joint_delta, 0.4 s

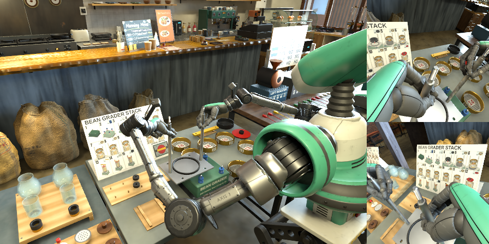R joints 71 27 -61 104 66 -50 68, 493 132 309, -25 74 -63, 95 31 -2, 0, tips 12 39 123, 19 50 124, 1 59 125, -10 43 56, -22 42 51. L joints 32 52 3 95 102 -84 14, 492 281 311, -25 -73 -64, -95 31 3, 0, tips 16 -44 122, 25 -49 125, 7 -49 125, -10 -43 56, -22 -42 51. Torso joints 236. Base. Camera -212 717 790, 73 -51 -45, -56 -83 1

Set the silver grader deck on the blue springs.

R485565523541539500475499t506526488i500487494m504487494r500499500l500500500 L497495490548480524543500t503475487i494516493m498514491r500500500l500500500 B500500500
